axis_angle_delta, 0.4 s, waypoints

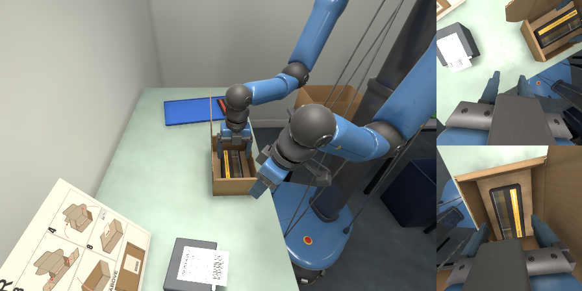R 510 7 108, 0 0 -100, 97 -24 0, 88. L 526 234 204, 19 -22 -96, -81 -59 -2, 39. Base. Camera 732 532 635, -23 -72 -65, -96 28 2

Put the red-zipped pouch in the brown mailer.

right position: -4.5 -15.8 1.0; rotation: -0.10 -0.03 0.99 2.1
left position: 0.0 0.0 0.0
base: 0.0 0.0 0.0
